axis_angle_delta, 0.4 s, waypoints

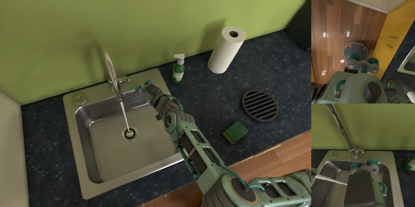R 404 -804 1054, 23 -91 -34, -96 -27 7, 40. L 504 -43 1211, 0 0 -100, 0 -100 0, 40. Camera 535 -404 1718, -20 -41 -89, -93 37 4

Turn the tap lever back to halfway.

right position: 0.3 -1.7 -0.7; rotation: -0.49 -0.59 -0.64 8.1
left position: 0.0 0.1 0.0
